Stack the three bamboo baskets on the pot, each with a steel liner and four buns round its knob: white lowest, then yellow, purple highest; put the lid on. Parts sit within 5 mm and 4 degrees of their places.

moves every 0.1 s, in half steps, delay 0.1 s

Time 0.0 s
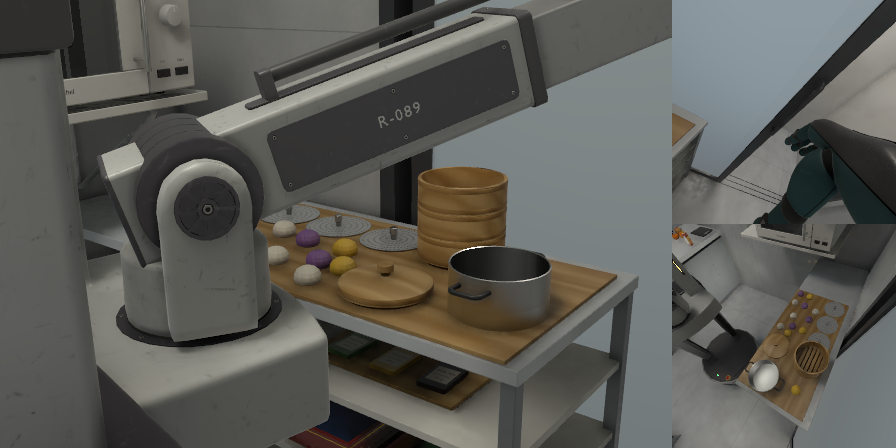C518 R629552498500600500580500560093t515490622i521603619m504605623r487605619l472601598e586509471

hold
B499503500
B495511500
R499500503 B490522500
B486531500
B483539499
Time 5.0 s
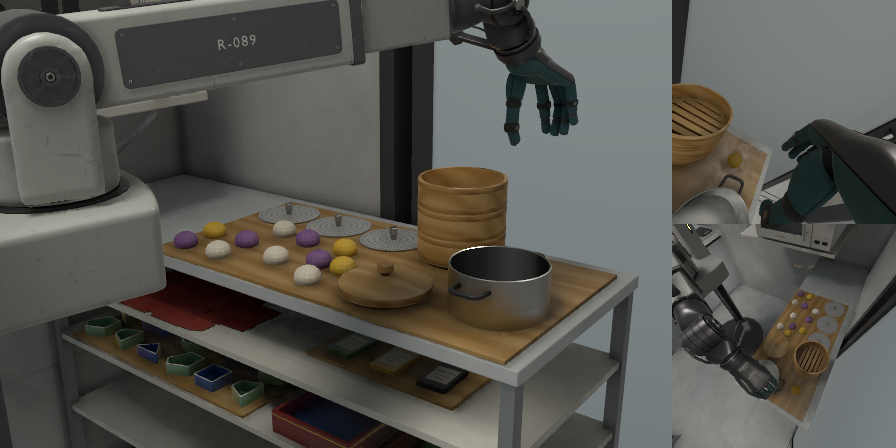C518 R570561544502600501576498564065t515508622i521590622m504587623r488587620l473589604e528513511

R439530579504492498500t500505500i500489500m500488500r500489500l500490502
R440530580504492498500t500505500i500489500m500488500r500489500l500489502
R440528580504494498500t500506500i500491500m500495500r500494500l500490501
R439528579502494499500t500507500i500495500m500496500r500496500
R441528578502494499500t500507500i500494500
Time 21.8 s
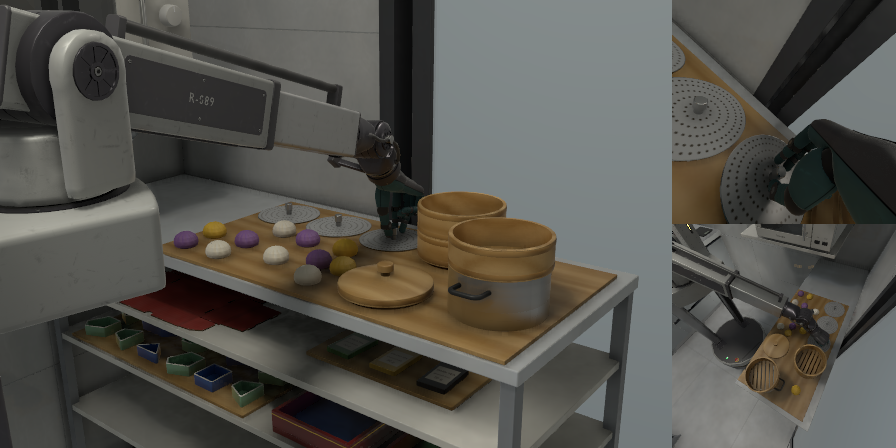C518 R525623618500600500560500580018t515530622i524563623m506563623r491532578l481532570e499565573

Rt500505500m500494500
Rt499505500i500498500m500494500
Rt500499500i500502501m500494500
Rt500504498i499498499m500498498
Rt501509496i499496499m499496497r500499496l501500497
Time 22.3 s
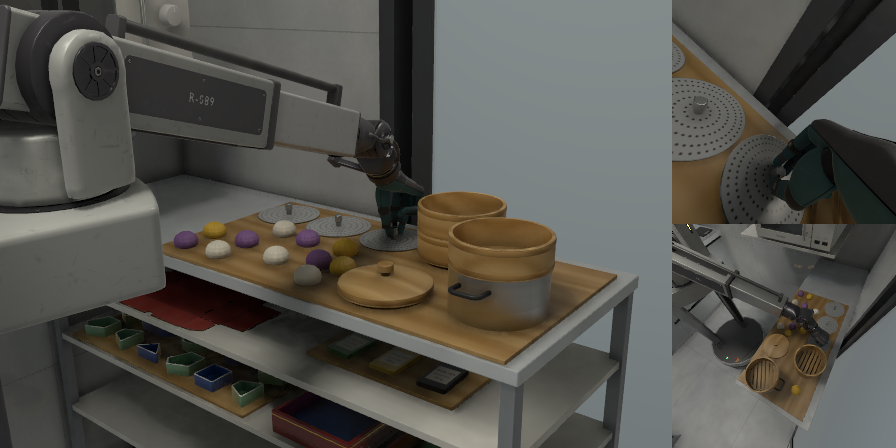C518 R525623618500600500560500580011t515533623i524560622m507557624r491532578l481532570e499565573

Rm499498497l502499496
R502492499r500499496
R502482499m500497499r500499496l502500496
R502470499t500507498i499495499r500499496l502500496
R502462499r500499496
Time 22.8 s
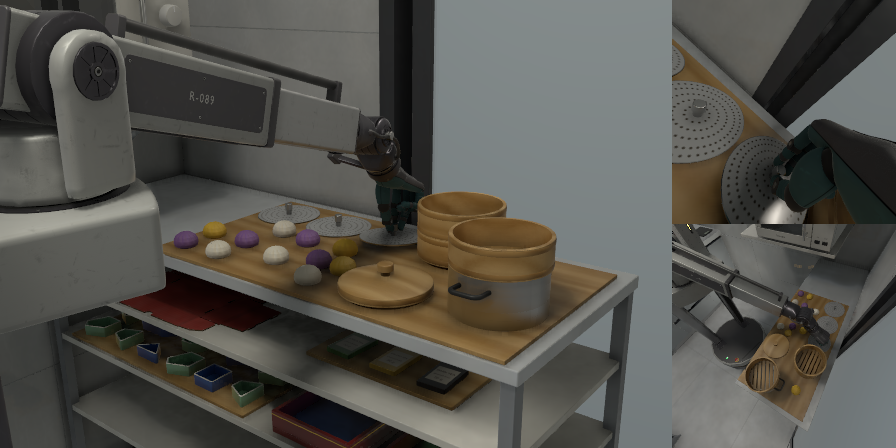C518 R525620618500600500560500580008t516535621i524560622m506557622r491530574l483531565e499564573

R502462499t500508498r500499496l501499496
R502468499t501510497i499495499r500499496l501499496
R501482497t501511496i499494499m500496498r500499496
R502492499t501511496r500499496l500500498
Rr500500496l500501498
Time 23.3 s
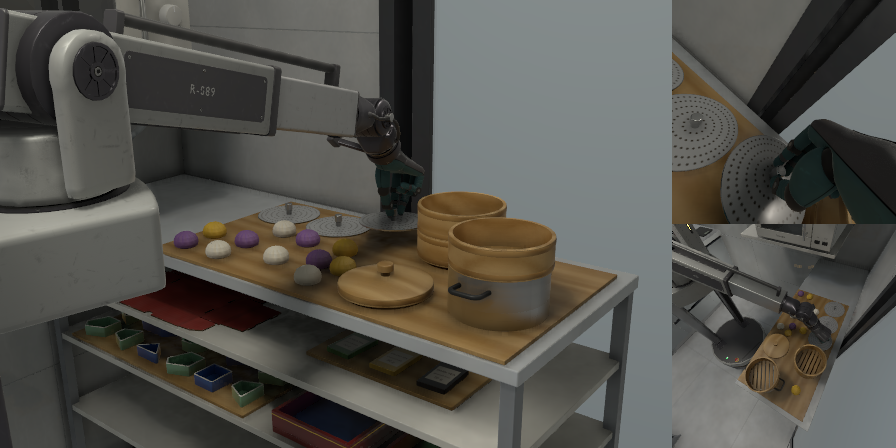C518 R525613618500600500560500580007t515535622i523559622m506556622r492529569l484530559e498557573

Rr500500496
hold
R491486495r500500497
R480470490
R467450480
R456432472
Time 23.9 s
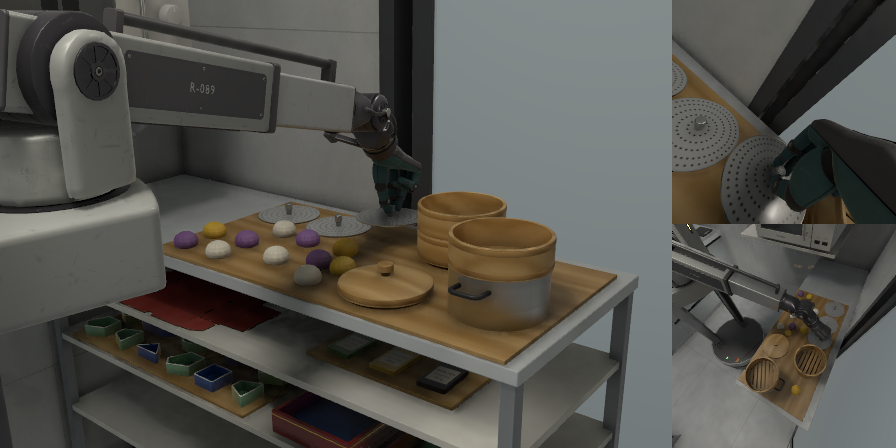C518 R523609617500600500560500580007t515535622i523559622m506556622r492529565l483531557e496554572

R462422456500502500500
R478424438
R508438422
R539458412498502501500
R557476408
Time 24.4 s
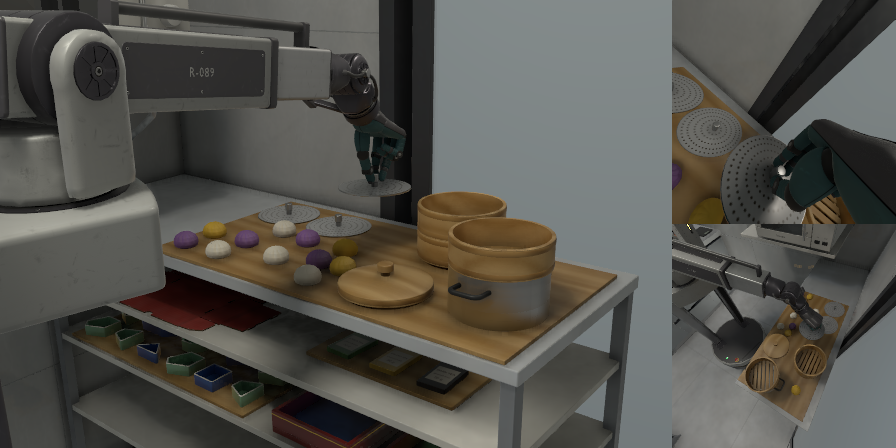C518 R516591603500600501561499579007t515535622i523559622m506556622r492529565l483531557e489537557

R564484409
R566486410500502500500
R566486410
R565486411
R564488409498502501500
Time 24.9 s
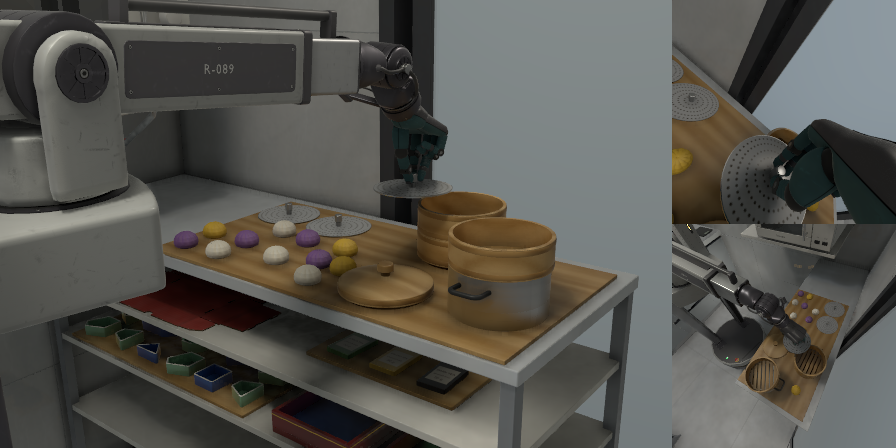C518 R532586578500600501562500578007t515535622i523559622m506556622r492529565l483531557e501533536

R560492406
R559494404500502500500
R557496403
R554498402499502498500
R550498409497502499500
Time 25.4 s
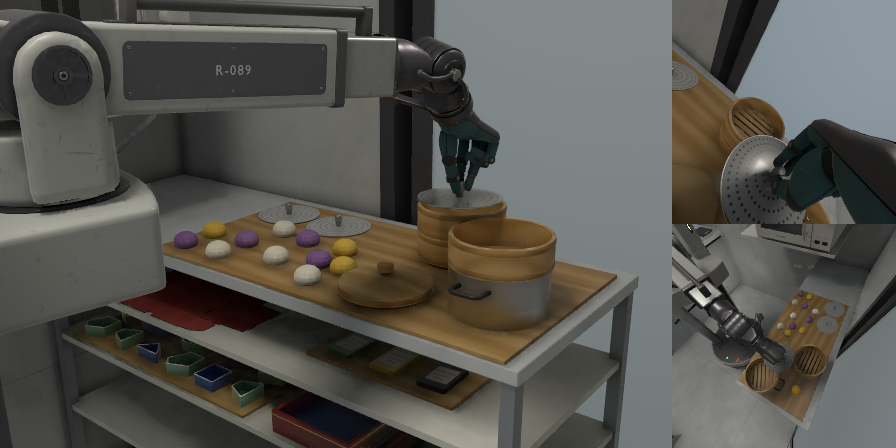C518 R548583552499600501563500578007t515535622i523559622m506556622r492529565l483531557e513531514

R546500417
R532504437
R519508456
R511508475
hold
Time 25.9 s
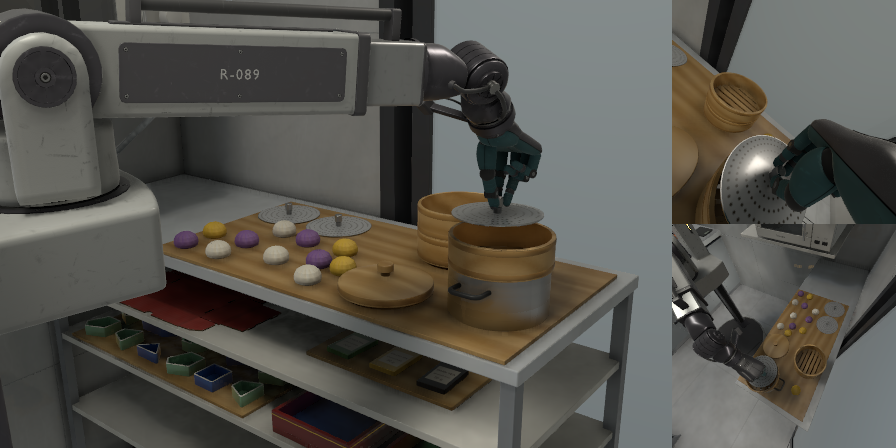C518 R558584532500600500564500577007t515535622i523559622m506556622r492529565l483531557e521532498

hold
R503520501i499493498m500497499
R504544500
R504560500
R503562501t501508497i499495499m500498499
